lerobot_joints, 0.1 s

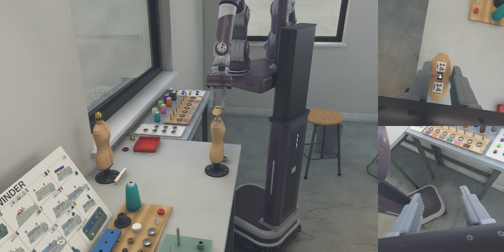R joints 70 -4 67 69 -154 -92 -153, 232 -374 343, 21 73 -65, 96 -28 -2, 60. L joints 115 1 34 114 -76 4 -98, -121 548 299, -26 42 -87, 85 52 0, 33. Torso joints 816. Base. Camera -901 1478 756, 65 -64 -41, -71 -70 -3
{"right_j1.pos": 70.0, "right_j2.pos": -4.4, "right_j3.pos": 66.7, "right_j4.pos": 68.9, "right_j5.pos": -153.6, "right_j6.pos": -92.1, "right_j7.pos": -152.7, "right_grip.pos": 64, "left_j1.pos": 114.8, "left_j2.pos": 1.5, "left_j3.pos": 33.5, "left_j4.pos": 114.4, "left_j5.pos": -76.5, "left_j6.pos": 3.6, "left_j7.pos": -97.8, "left_grip.pos": 35, "t1.pos": 815.8, "forward.pos": 0.0, "left.pos": 0.0, "turn_left.pos": 0.0}

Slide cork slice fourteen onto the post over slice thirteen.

{"right_j1.pos": 70.0, "right_j2.pos": -4.4, "right_j3.pos": 66.7, "right_j4.pos": 68.9, "right_j5.pos": -153.6, "right_j6.pos": -92.1, "right_j7.pos": -152.7, "right_grip.pos": 64, "left_j1.pos": 114.7, "left_j2.pos": -2.4, "left_j3.pos": 43.0, "left_j4.pos": 108.8, "left_j5.pos": -78.4, "left_j6.pos": 3.6, "left_j7.pos": -95.9, "left_grip.pos": 35, "t1.pos": 815.8, "forward.pos": 0.0, "left.pos": 0.0, "turn_left.pos": 0.0}
